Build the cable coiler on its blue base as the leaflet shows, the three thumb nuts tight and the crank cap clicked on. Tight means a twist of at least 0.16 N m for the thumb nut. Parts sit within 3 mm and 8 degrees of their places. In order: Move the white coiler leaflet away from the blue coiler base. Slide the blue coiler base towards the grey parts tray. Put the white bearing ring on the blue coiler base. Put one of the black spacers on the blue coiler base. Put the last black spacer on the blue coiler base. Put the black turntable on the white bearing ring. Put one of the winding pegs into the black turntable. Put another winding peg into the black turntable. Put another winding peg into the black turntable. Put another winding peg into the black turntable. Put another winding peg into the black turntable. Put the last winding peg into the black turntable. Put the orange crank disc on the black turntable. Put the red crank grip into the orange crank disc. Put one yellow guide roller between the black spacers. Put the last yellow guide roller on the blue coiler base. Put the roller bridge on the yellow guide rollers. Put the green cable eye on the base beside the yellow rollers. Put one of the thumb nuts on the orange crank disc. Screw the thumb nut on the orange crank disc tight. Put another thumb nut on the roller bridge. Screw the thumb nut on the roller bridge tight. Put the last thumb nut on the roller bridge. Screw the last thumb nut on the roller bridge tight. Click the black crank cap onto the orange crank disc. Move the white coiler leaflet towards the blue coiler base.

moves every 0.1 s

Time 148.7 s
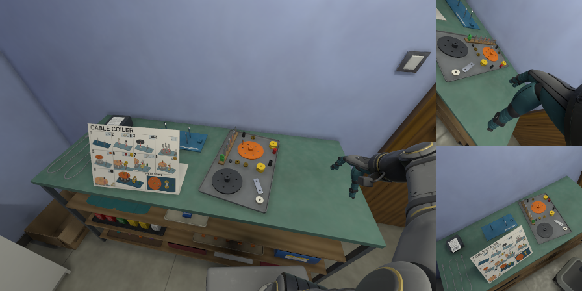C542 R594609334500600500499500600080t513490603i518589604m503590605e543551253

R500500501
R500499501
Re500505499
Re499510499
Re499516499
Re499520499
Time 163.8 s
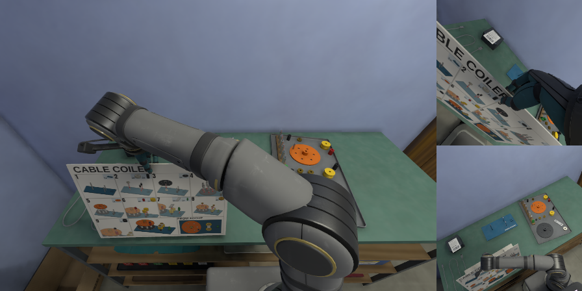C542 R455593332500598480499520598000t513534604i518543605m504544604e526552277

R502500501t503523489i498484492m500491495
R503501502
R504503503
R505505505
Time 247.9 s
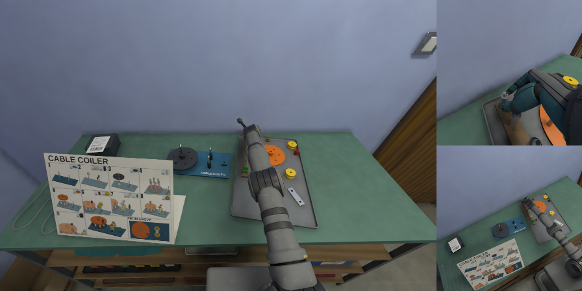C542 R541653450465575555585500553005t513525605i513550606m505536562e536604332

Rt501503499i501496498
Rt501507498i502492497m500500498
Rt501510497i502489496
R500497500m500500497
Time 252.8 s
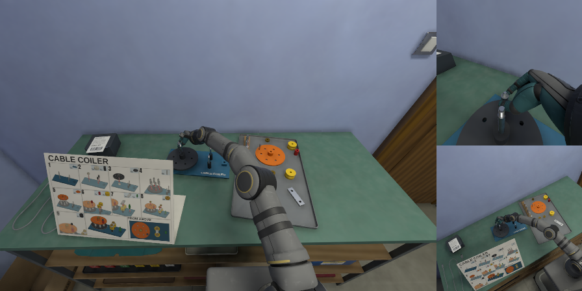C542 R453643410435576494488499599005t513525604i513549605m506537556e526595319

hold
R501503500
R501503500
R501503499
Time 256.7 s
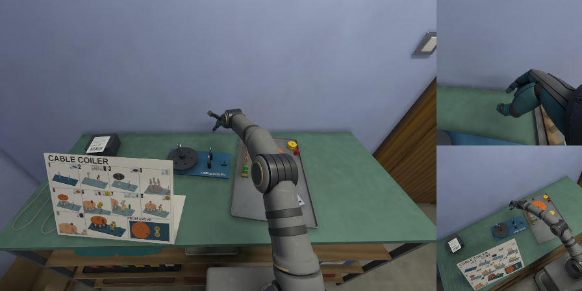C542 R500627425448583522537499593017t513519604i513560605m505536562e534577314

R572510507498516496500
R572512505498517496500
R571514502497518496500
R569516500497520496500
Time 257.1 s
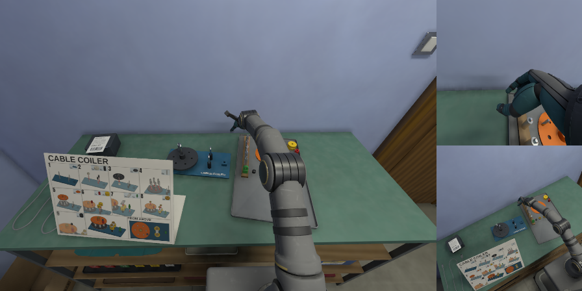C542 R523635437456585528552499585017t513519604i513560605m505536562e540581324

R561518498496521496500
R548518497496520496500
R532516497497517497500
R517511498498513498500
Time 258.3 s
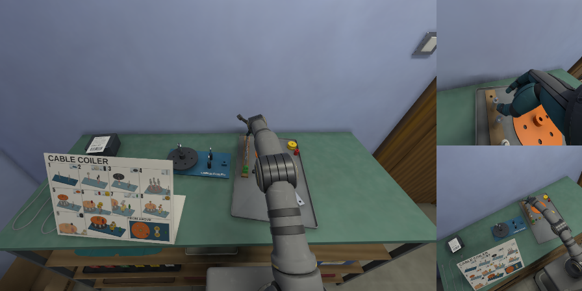C542 R542642437469589534574500567017t513519604i513560605m505536562e537583325

R498506507499500500500
R496509510
R496515511
R496519510
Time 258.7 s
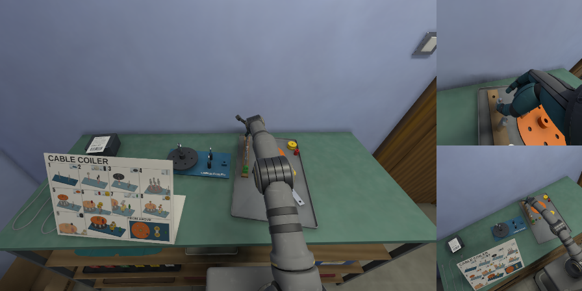C542 R541646440469589533574500567017t513519604i513560605m505536562e537588327

R497520507500500500500
R499520504
R500515501
R500512500
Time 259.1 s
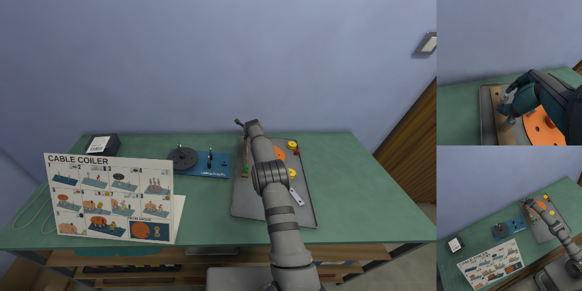C542 R540652441469589533574500567017t513519604i513560605m505536562e537593329

hold
hold
R501501500
hold
hold
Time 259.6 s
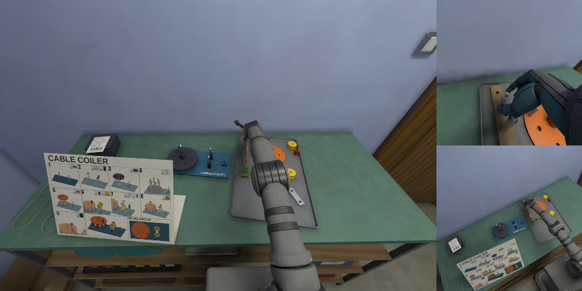C542 R540653441469589533574500567017t513519604i513560605m505536562e536594329

Rt500502500i500497500
Rt500504500i500495500
Ri500495500
Rt500504501i500494500
Ri500494500
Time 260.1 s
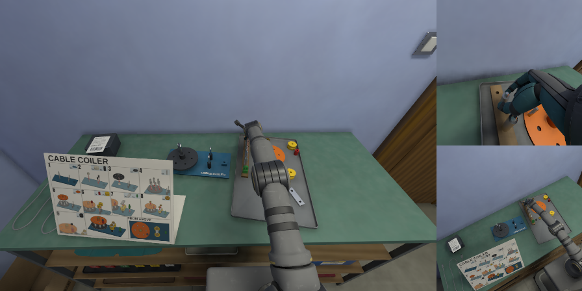C542 R540653441469589533574500567010t513523605i513554606m505536562e536594329

Rt500504500i500494500
Rt500506500i501494500
Rt500506500i501494500
Rt500502499i500497499
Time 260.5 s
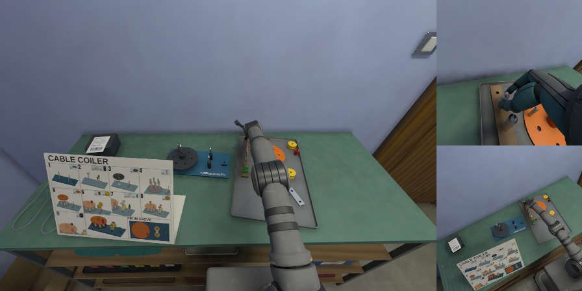C542 R540653441469589533574500567005t513526605i513550606m505537562e536594329

Rt500506498i501493497m500500499
Rt501510496i502489495m500500497
Rt501512496i502489496
R500498500t501512496m500500497
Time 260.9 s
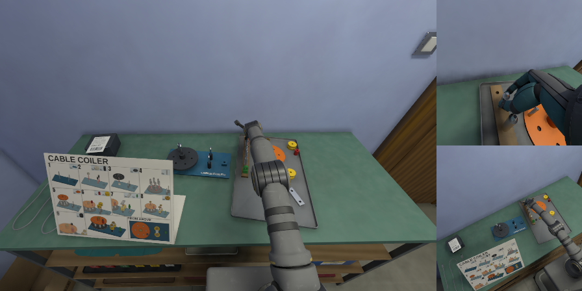C542 R540653441469589533574500567004t513526604i514549605m505537560e536594329

R500493500t501510497i501491497m500500497
R500487500t501506499i501494498
R499477500500497500500t501505499m500500497
R495469500500493500500
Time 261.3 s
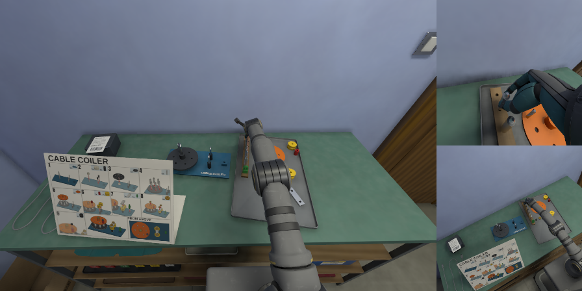C542 R539645431469589533574500567004t513526605i514549605m505537557e535589319

R481466501500487500500i500495499
R464470500500482500500
R447476499500480500500
R436484495500481500500
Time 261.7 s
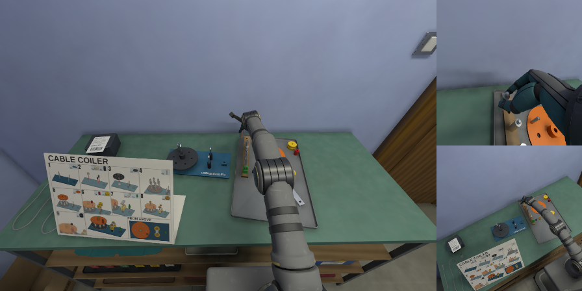C542 R531641441465589528562500578004t513526605i513549606m505537556e537589328

R429489491500483500500
R427493488500486500500
R426496484500488501500
R427498480500489501500
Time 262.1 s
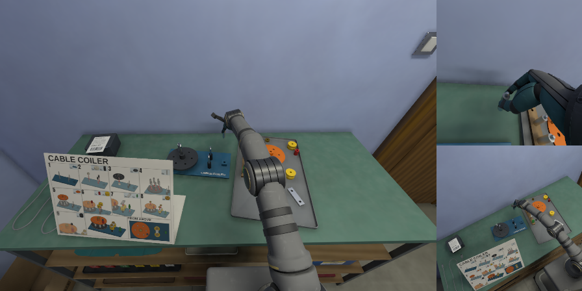C542 R505634427461589521548500588004t513526605i513549606m505537556e529583316

R428499477500490501500
R429500474500491500500e476490489
R430502471500491500500
R431504469500492500500
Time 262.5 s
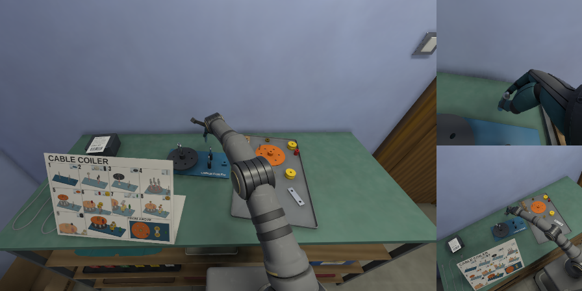C542 R483634418458589518539500592004t513526605i513549606m505537556e521580313

R438508468499493500500
R446510470499494500500
R462512477500495501500
R476512484500496501500
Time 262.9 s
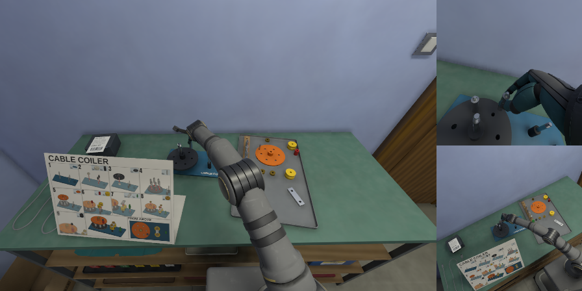C542 R466638410457589515533500594004t513526605i513549606m505537556e514579309

R488509491
R495505496
hold
hold
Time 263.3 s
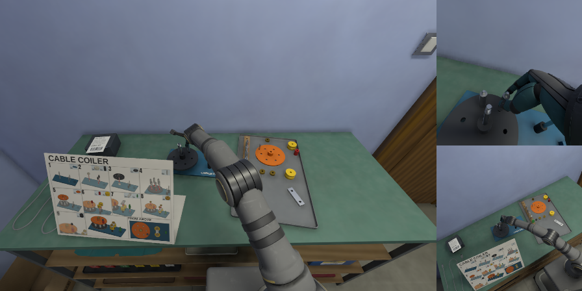C542 R464640408457589514531500595004t513526605i513549606m505537556e513579308

hold
hold
hold
hold
R502499501
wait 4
R501500499502500499500
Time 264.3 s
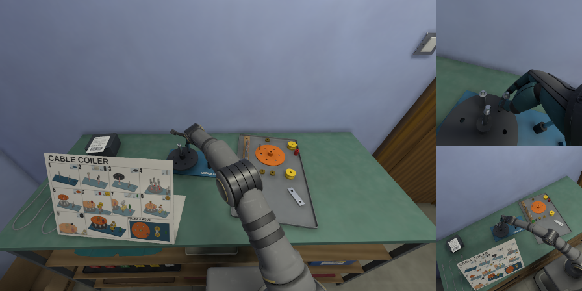C542 R464640408457589514531501595004t513526605i513549606m505537556e513579308

R501501499504500498500
R500502499504500498500
R500502500503500499500
R501503500
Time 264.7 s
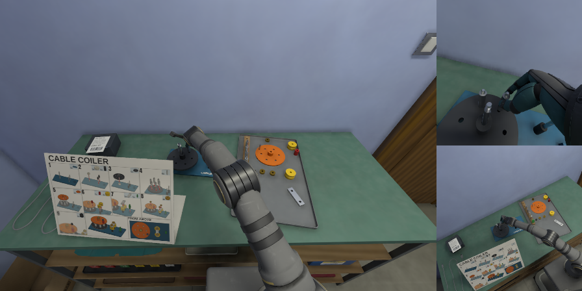C542 R464640408458589517531497595004t513526605i513549606m505537556e511578307

R501503500
R501503500
R501502500
R501502500
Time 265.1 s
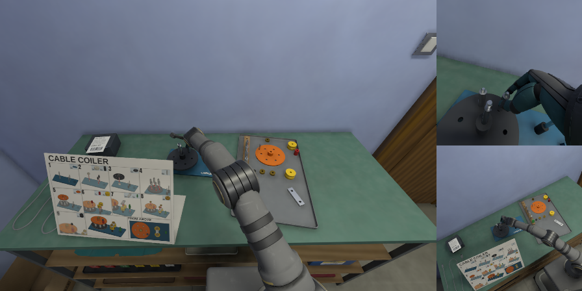C542 R464642408458589517531496595004t513526605i513549606m505537556e511579307

R501502500
R501503500
R501503500
R501503500
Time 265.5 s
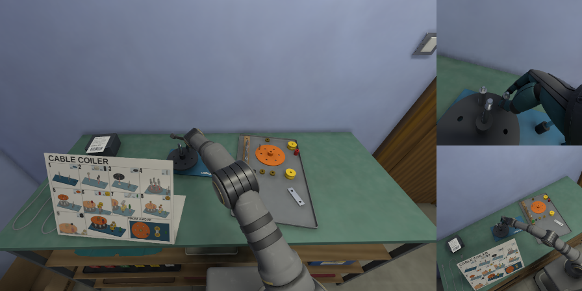C542 R464643408459589517531496595004t513526605i513549606m505537556e511579307

R501503500
R501503500
R501503500
hold
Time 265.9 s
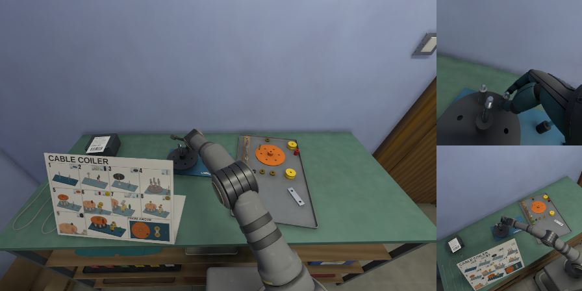C542 R465644408458589517531496595004t513526605i513549606m505537556e510579307

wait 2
Rt501504499
Rt500501500i500498500
Rt500499500i500501500
Rt500499500i500501500
Rt500498500i500502500
Rt500497500i500503500
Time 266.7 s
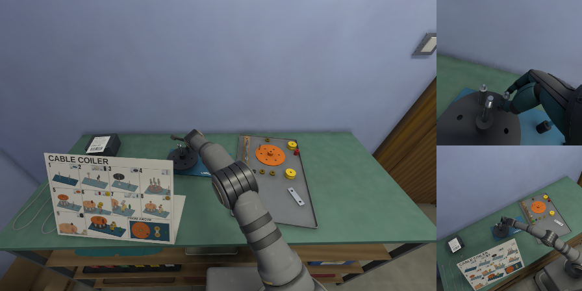C542 R465644408458589517531496595007t513524605i513551606m505537556e510580307

Rt500494500i499507500m500500501
Rt500494500i500509499m500499503
Rt500497500i500507499
Rm500499503
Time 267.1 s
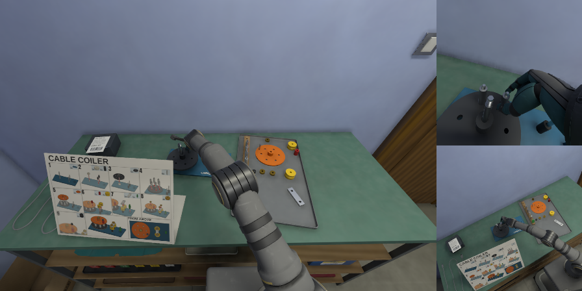C542 R465644408459589517531496595016t513519605i513559605m505536558e510580307

Ri500501500m500501504
hold
hold
hold
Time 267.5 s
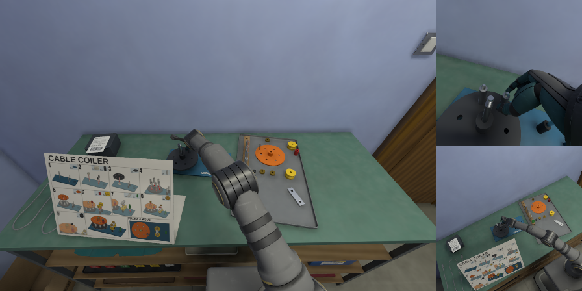C542 R465644408459589517531496595017t513519605i513560605m505537562e510580307

R501498500
R501493500
R501486500
R502473500500502500500
R506462500500504499500
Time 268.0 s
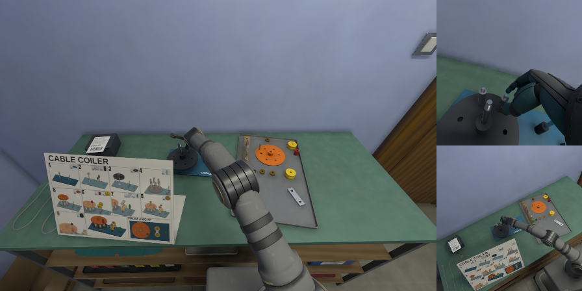C542 R465642408459589517531496595017t513519605i513560605m505537562e511578307

R521456502499508498500
R539457503498512498500
R556468505497514498500
R566479506497513498500
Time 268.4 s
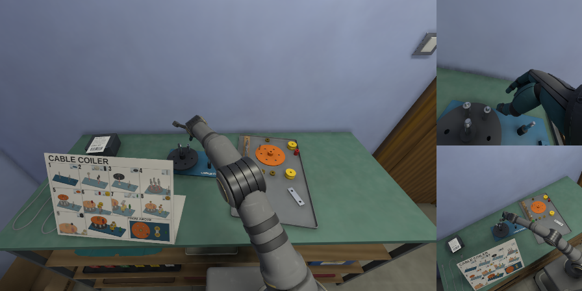C542 R474628409462590521541497591017t513519605i513560605m505537562e514572304

R572490507498512498500
R574497507498511498500
R575503507498511498500
R575506507498511498500
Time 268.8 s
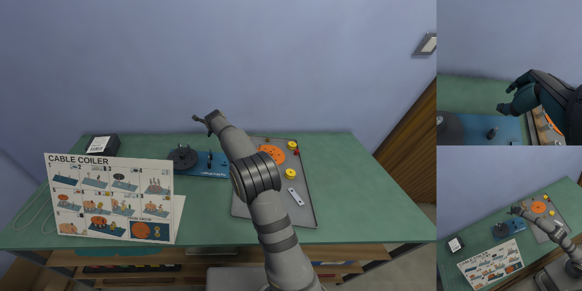C542 R493626412466591523551497586017t513519605i513560605m505537562e520567303

R574509507498510498500
R573511508498510499500
R573514508498511499500
R572517507497512499500
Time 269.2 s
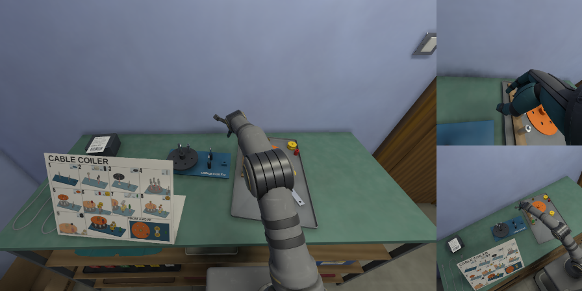C542 R519629415471592524561499579017t513519605i513560605m505537562e527567305

R565519506497513498500
R555520505497513498500
R539519504498511498500
R523515502499509499500
